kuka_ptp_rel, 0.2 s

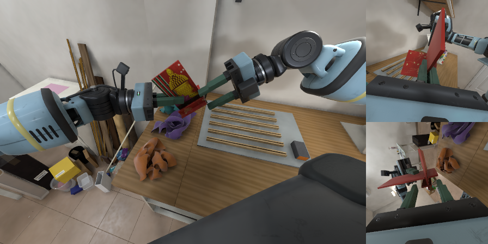R joints 99 74 -58 123 122 -54 56, 445 -193 285, 21 81 -54, -11 -53 -84, 48. L joints 114 23 -96 91 4 34 -98, 481 -124 278, -20 -98 -4, -98 20 0, 3. Torso joints 407. Base. Camera 188 -27 512, 64 -23 -73, -34 -94 0

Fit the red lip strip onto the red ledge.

R: PTP_REL {A1 0.90, A2 2.29, A3 2.22, A4 -0.97, A5 3.72, A6 -3.10, A7 -1.49}
L: PTP_REL {A1 -0.03, A2 0.01, A3 0.01, A4 -0.08, A5 0.00, A6 0.10, A7 -0.01}
L: GRIP(0.2)
